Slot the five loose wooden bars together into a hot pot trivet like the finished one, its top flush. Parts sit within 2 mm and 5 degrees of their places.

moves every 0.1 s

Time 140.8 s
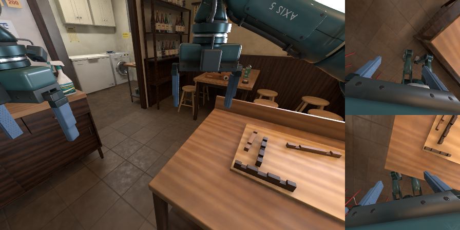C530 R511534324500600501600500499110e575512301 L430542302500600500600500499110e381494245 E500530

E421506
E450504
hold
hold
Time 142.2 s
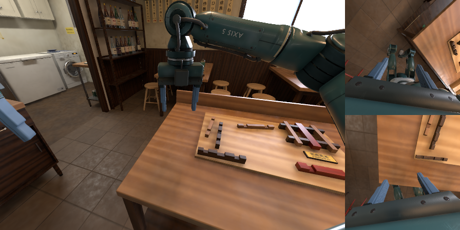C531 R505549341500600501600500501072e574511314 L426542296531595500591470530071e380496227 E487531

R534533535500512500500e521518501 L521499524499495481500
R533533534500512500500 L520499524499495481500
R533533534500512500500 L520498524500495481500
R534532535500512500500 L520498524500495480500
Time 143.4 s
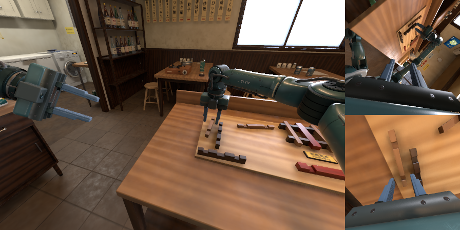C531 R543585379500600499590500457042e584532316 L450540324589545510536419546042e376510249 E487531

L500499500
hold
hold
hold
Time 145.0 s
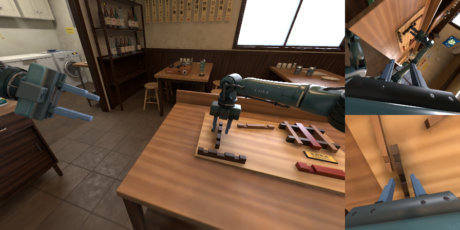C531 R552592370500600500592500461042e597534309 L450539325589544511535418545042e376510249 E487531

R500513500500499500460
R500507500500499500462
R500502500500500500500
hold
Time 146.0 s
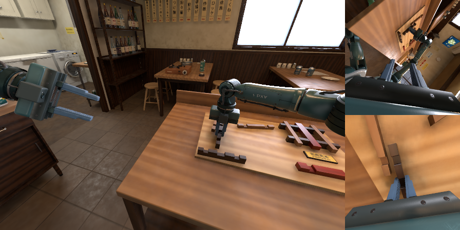C531 R552594369500600499592500460015e597534309 L450539325589544510535418546042e376510249 E487531

R499465498500514500500
R499482497500518500500
R499493498500519500500
R500497497500520500500e500496500
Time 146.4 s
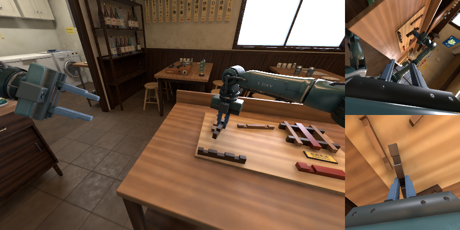C531 R552584369500600500579500439015e597531308 L450539325589544510535418545042e376510249 E487531

R499499497500520500500
R499500497500520500500
R500500497500520500500
R500500497500519500500
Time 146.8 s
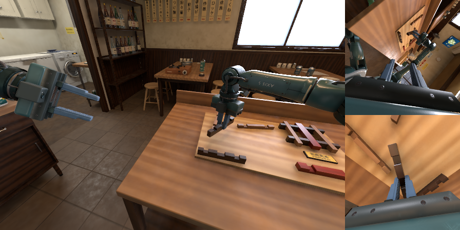C531 R551584367500600500558500419015e598530308 L450539325589544511535418545042e376510249 E487531

R500500497500519500500
R499500497499520499500
R499500497499520499500
R499500497500520500500e501495498
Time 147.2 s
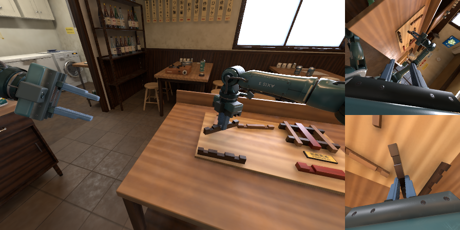C531 R551584366500600499532499405015e598530307 L450539325589544511535418545042e376510249 E487531

R500500497501520500500
R500500497500520500500
R499500497500519500500
R499502497500519500500
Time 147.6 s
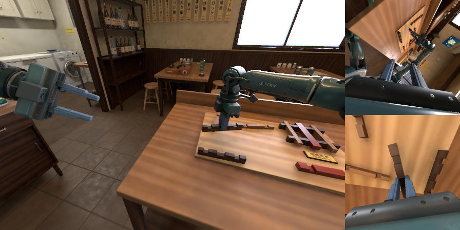C531 R551584365500600500504499400015e599528307 L450539325589544511535418545042e376510249 E487531

R499507497500520500500
R500513497500519500500
R500516498500515500500
R500514498500510500500
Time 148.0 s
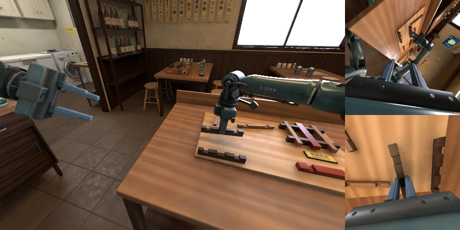C531 R551588364500600500477500403015e600530306 L450539325589544511535418545042e376510249 E487531

R500508499500505500500
R500502499500502500500
R500500500
hold
R500501500
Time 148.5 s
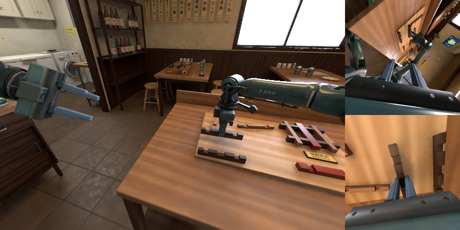C531 R551590363500600500473500404015e600531306 L450539325589544511535418545042e376510249 E487531

R500505499499501500500
R500511497499501501500
R500513498
R500511499
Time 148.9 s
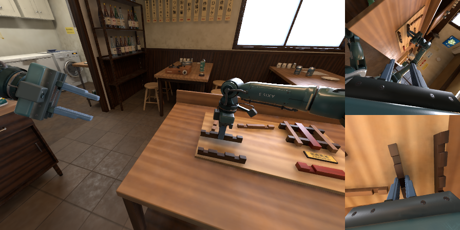C531 R551594363499600499472499404015e600532306 L450539325589544511535418545042e376510249 E487531

R500508500500501500500
R500506500
hold
hold
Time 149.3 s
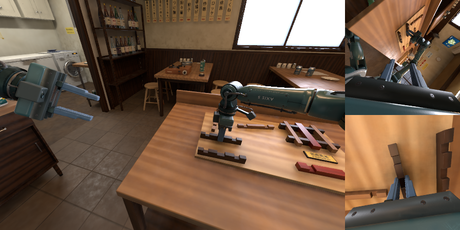C531 R551596363499600499471499404015e600533307 L450539325589544511535418545042e376510249 E487531

hold
R500502500500500500515
hold
hold
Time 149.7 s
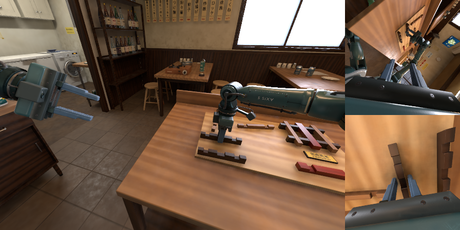C531 R551597363499600499471499404030e600533306 L450539325589544511535418545042e376510249 E487531

hold
R500489501500498500500 L501499502500500499500
R500472504500494500500 L504499506499501496500
R500466507500489500500 L506498508499501494500
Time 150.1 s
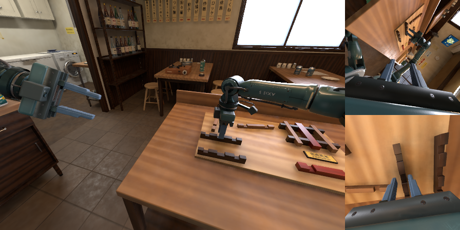C531 R551589364499600499477499403030e600532306 L451539326591541509533417546042e376510250 E487531

R500477510500484500500 L506499509499501494500
R501490512500482500512 L505498509499501494500
R501497513500481500500e491497506 L505498509499501494500
R500499513500481500500e491496505 L505498509500501494500
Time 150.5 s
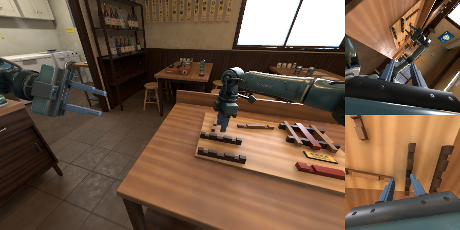C531 R551585369499600499503499400042e597530308 L453538330594533508526416547042e377513255 E487531

R500499513501480500500 L506498508500501494500
R501499512501481500500 L506498509499501493500
R501499512500481500500 L506497509499501493500
R501499512500481500500 L505498509499501494500
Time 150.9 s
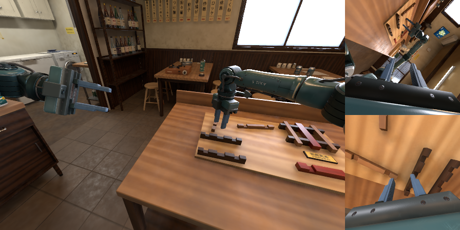C531 R551585374499600499531499405042e593530311 L456537334597525506519414547042e379516260 E487531

R500499512500481500500 L505498509499501494500
R500499513501481500500 L505498509499501494500
R501499513501481500500 L505498509499501494500
R501499512501480500500 L505498508499501494500
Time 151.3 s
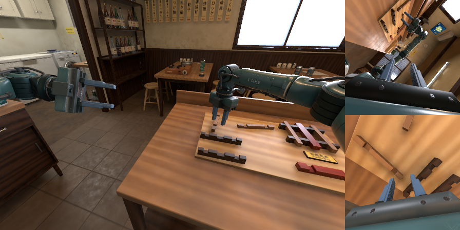C531 R551584379500600499556500417042e589530313 L458536337599516504513413548042e381519264 E487531

R501498512500480500500 L505498509499501493500
R500498512500481500500 L505498509499501494500e507504511
R500499513500481500500 L505498509499501494500e509499511
R501499513501481500500 L505498508499501494500e509498510
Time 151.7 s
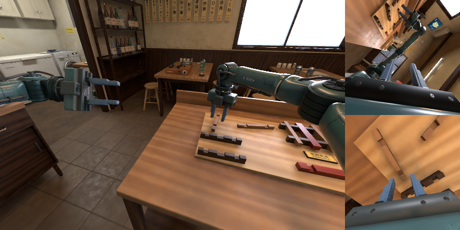C531 R552584384500600499577500437042e584531316 L460535341600507502505413549042e384520269 E487531

R501498512501481500500 L505499509499501494500e510498511
R501499510501483500500 L504498508500501494500e510497510
R500499508500488500500 L503498506500500496500e507498507
R500500505500493500500 L502499503500500498500e504499503
